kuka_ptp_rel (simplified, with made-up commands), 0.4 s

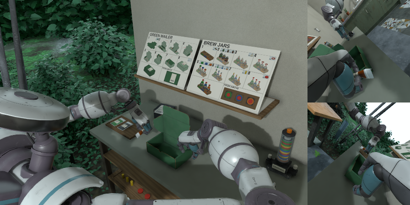R joints 122 58 -96 106 116 -46 -55, 718 -156 141, 21 11 -97, 5 99 13, 25, tips 21 27 153, 22 89 155, 9 55 93. L joints 94 48 -58 96 96 -72 -58, 764 171 110, 23 -1 -97, 7 100 1, 0, tips 24 -42 134, 27 -67 136, 9 -54 91. Torso joints 381. Camera -79 -652 918, 67 58 -46, 63 -77 -7

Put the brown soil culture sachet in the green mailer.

R: PTP_REL {A1 0.05, A2 0.00, A3 -0.03, A4 0.09, A5 -0.08, A6 0.03, A7 0.12}
R: GRIP(25.6)
L: PTP_REL {A1 -0.17, A2 -6.80, A3 -1.47, A4 0.82, A5 -5.01, A6 4.73, A7 6.03}
